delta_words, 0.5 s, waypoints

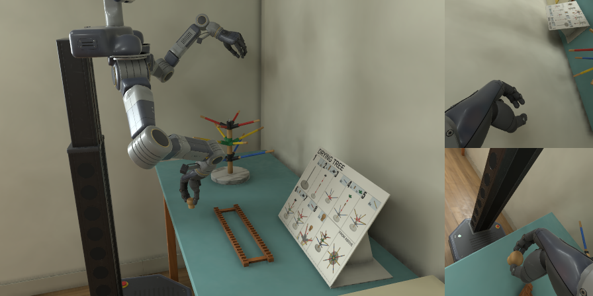R -132 639 1314, 0 100 0, -68 0 73, 26, tips 15 25 124, 23 66 125, 6 66 125, -10 43 56, -22 42 51. L 81 184 1935, 52 82 25, -66 20 72, 18, tips 15 -30 124, 24 -64 126, 6 -64 125, -10 -40 66, -21 -39 60. Base. Camera 718, -1 32 95, 100 3 0

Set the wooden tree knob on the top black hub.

R right 12 up 117 away 154 cw 16 close 15t501513497i499494498m500493498r500500500l501499500 L right 0 open 1t500500500i500499500m500500500r500500500l500500500 B500500500
